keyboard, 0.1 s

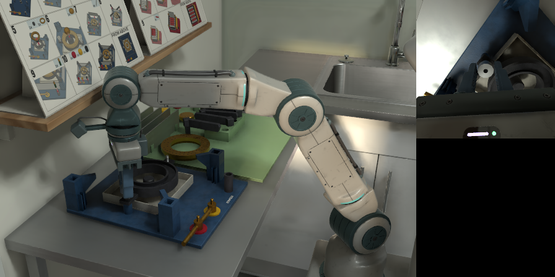R -178 546 899, -4 100 1, -33 -2 95, 29. Base. Camera 623, 0 43 90, 100 1 0

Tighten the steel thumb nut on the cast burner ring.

> z9
